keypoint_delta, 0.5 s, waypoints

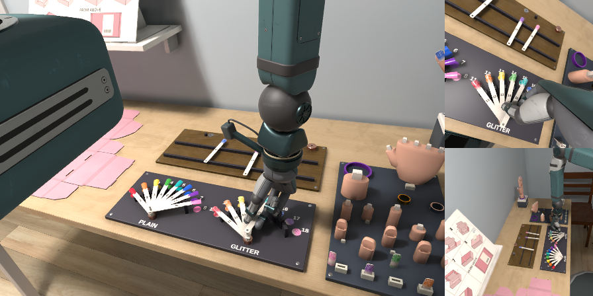R 33 439 383, -42 78 -47, 51 63 59, 0, tips 43 45 120, 20 45 120, 5 40 63. Base. Camera 1273, -5 56 83, 100 9 0

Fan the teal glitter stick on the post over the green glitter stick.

R501502500498500500498500500t499500500i500500500m500500500 B500500501
